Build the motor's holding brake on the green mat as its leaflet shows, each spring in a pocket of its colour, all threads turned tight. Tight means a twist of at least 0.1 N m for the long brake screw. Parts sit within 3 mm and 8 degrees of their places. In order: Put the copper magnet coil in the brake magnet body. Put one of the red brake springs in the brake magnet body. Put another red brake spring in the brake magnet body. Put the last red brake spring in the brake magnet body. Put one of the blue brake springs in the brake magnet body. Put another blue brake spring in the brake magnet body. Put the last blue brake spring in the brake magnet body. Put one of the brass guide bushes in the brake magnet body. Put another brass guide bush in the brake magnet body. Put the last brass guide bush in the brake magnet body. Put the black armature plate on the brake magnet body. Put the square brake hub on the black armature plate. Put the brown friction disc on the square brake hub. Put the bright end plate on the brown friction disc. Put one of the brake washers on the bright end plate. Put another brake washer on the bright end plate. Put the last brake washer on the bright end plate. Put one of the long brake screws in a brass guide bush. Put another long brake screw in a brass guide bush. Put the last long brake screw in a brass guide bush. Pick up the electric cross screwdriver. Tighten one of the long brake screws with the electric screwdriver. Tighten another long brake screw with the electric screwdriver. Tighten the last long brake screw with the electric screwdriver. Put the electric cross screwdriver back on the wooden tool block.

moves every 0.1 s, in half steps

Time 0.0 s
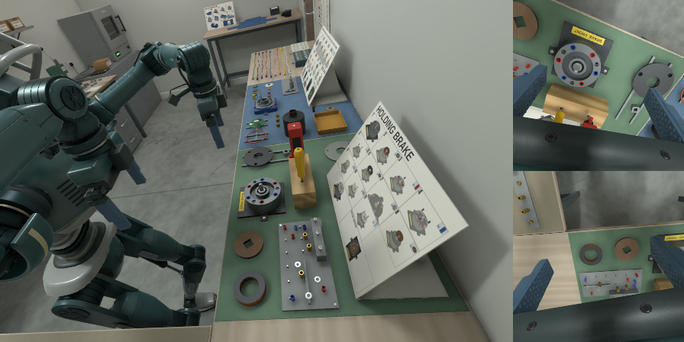C540 R421577335500600499488501599110e404537263 L453593406500600500489500599110e408547466

hold
B503502498
B510507492
B520514484
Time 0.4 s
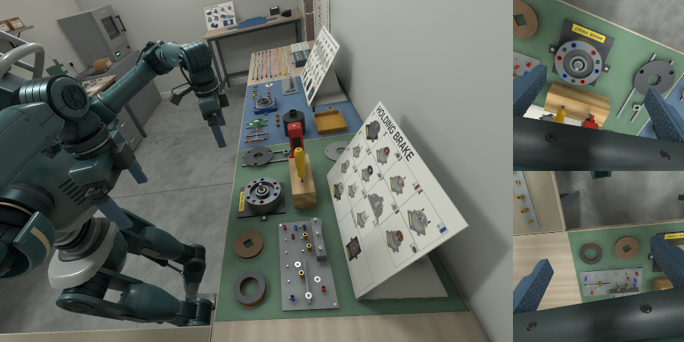C540 R422577335500600500490500599110e405537264 L456592406500600500491500600110e410547466

B530520477
B539525471
B545529466
B548531463
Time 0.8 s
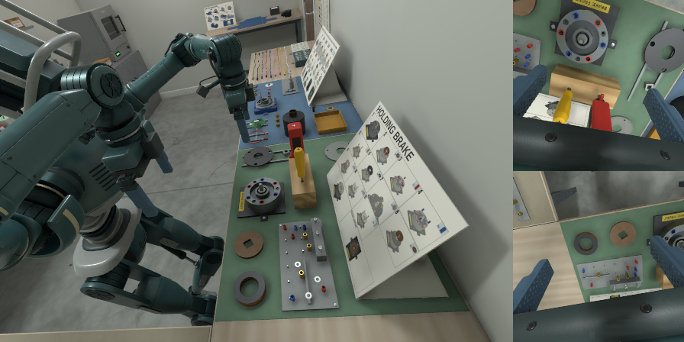C540 R436577341500600499499501600110e410537270 L475593408500600500500500600110e433547472

B549532462
B549531462
B545529465
B540525469
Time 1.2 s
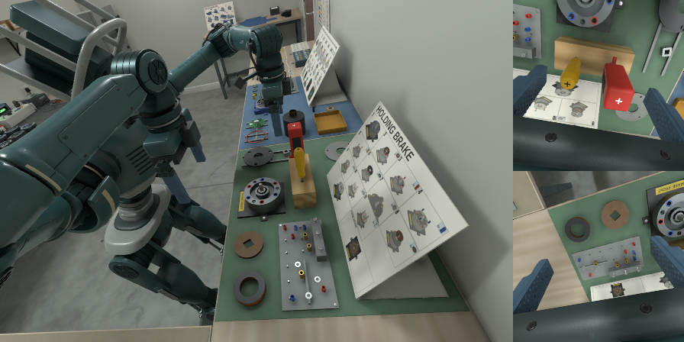C540 R452578346500600499510501599110e419537278 L499593408500600500511500599110e463547476

B532521475
B523515482
B513509490
hold
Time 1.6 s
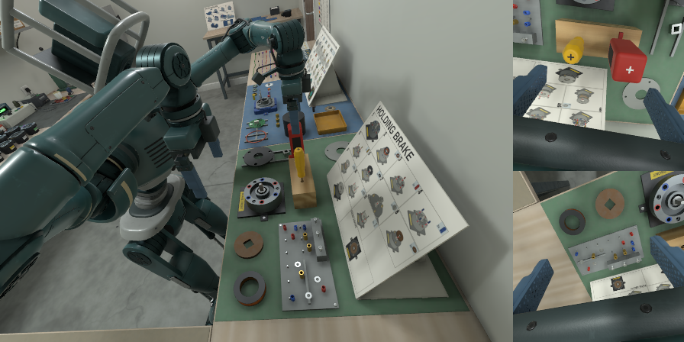C540 R459578347500600499515501599110e423537282 L509593407500600500516500599110e480547477

hold
hold
hold
hold
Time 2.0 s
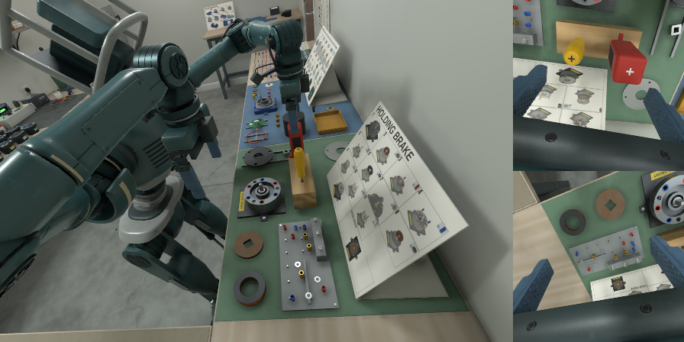C540 R458577347500600499515501599110e423537282 L508593407500600500516500599110e479547477

hold
hold
R500514496500500500490 L492502512500498500460
R501530489500498500500 L483504527500494500460
R501556478500496500500 L466510553500486500460
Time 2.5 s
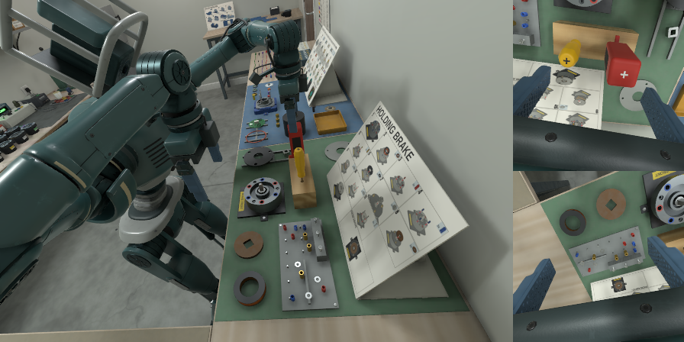C540 R458581346500600499514501599101e423538281 L506593410500600500514500599098e479547480

R501578470500496500500 L452514574500482500460
R500590467500496500500e481548469 L444518586500480500464
R501596465500496500500e477548469 L441520592500478500500
R502598463500496500500e478552472 L440520594501476503500
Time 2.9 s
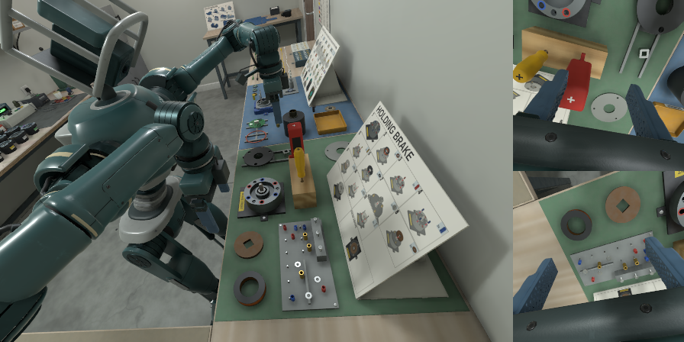C540 R459600339500600500511500599100e420549275 L494597427501600499499501600062e470550499

R502598463500494500500e477552474 L440520594501476503500
R502598463500494500500e477548478 L440522594502478501500
R502596463501496498500e475548482 L440522594502478501500
R502596463501496498500e479542488 L442526590500478500500
